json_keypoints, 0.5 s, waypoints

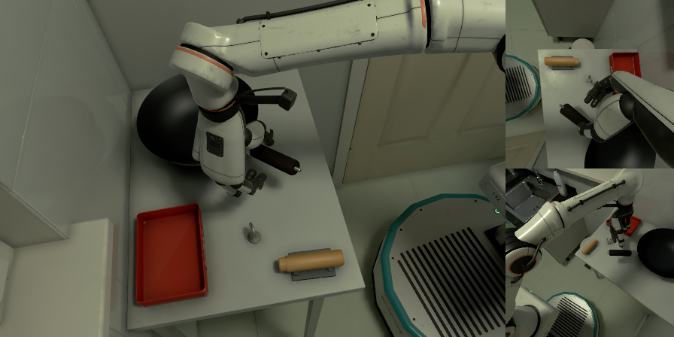R 639 -253 958, -50 -35 -79, 59 53 -61, 52, tips 21 30 177, 34 103 178, 9 103 178, -14 57 94, -31 56 84. Base. Camera 753 179 1611, -12 -53 -84, -94 33 -8
{"arm": {"points": [698.6, -211.2, 1053.6, 617.5, -272.6, 980.3, 660.2, -234.2, 936.6], "thumb": [21.3, 29.6, 176.6], "index": [33.7, 102.9, 178.2], "middle": [9.1, 103.3, 178.1], "ring": [-13.7, 56.7, 93.6], "little": [-30.7, 55.8, 84.2]}, "base": [0.0, 0.0, 0.000]}

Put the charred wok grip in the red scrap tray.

{"arm": {"points": [686.5, -219.5, 1033.5, 606.8, -279.5, 959.3, 644.7, -245.3, 919.3], "thumb": [21.3, 34.6, 176.6], "index": [33.7, 98.4, 178.2], "middle": [9.1, 98.8, 178.1], "ring": [-13.7, 57.2, 93.1], "little": [-30.4, 55.8, 84.3]}}
